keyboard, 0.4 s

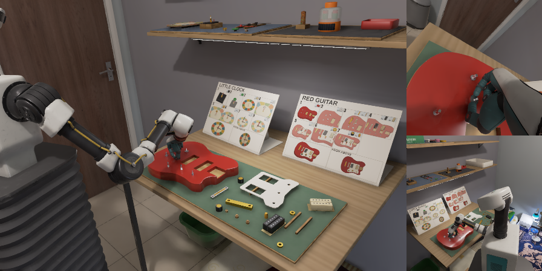R -181 670 1251, 0 100 -1, -49 1 87, 6, tips 18 31 107, 18 60 108, 6 44 63, -10 41 57, -22 42 51. Base. Camera 1504, -3 41 91, 100 8 0

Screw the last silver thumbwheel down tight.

> s1 e45 x6 ring 0 2 -1
